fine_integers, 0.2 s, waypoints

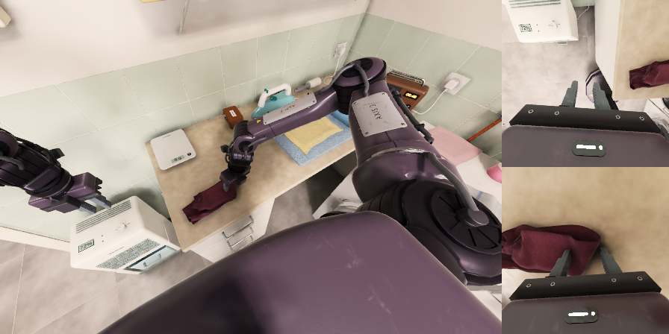R 459 -128 879, 14 18 -97, 24 -96 -14, 56. L 480 261 1041, 0 0 -100, -9 -100 0, 28. Base. Camera 119 -34 1495, 51 -27 -82, -47 -88 0
45882,-12812,87857,-29521,-3468,-2376,5598,48035,26103,104074,31349,-1439,12,2846,0,0,0

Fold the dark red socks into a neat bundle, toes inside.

45779,-12228,87690,-29523,-3468,-2361,1597,48048,26110,104075,31356,-1440,1,2846,-6,2,0
